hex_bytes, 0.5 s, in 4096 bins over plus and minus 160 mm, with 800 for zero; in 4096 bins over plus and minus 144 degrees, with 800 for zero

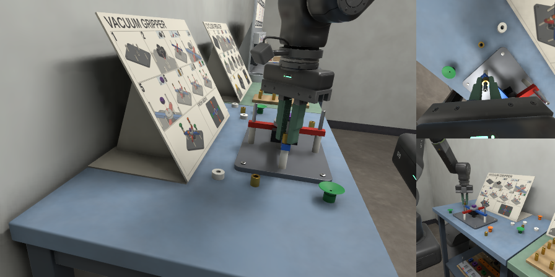R 154 179 500, 0 100 0, -63 0 78, 14. Camera 257, 2 36 93, 100 -5 0

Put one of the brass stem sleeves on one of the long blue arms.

7FE7F8807800800800BE2
